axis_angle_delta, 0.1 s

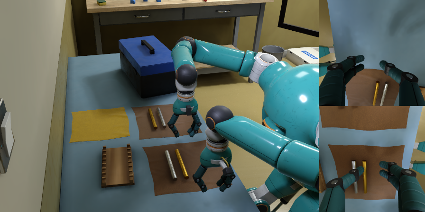R 464 -71 86, 0 0 -100, -100 -6 0, 35, tips 0 -27 146, 12 25 147, -12 25 147. L 451 216 90, 0 0 -100, 100 5 0, 35, tips 0 27 145, 12 -25 146, -12 -25 147. Base. Camera 736 892 788, -16 -85 -51, -98 19 0

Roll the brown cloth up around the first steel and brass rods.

right position: 2.4 -0.2 -0.1; rotation: 0.00 0.45 -0.89 1.1; gripper: 3.5; thumb: 0.0 0.0 0.0; index: 0.0 0.0 0.0; middle: 0.0 0.0 0.0
left position: 2.3 -2.3 -0.1; rotation: 0.00 0.00 -1.00 0.5; gripper: 3.5; thumb: 0.0 0.0 0.0; index: 0.0 0.0 0.0; middle: 0.0 0.0 0.0
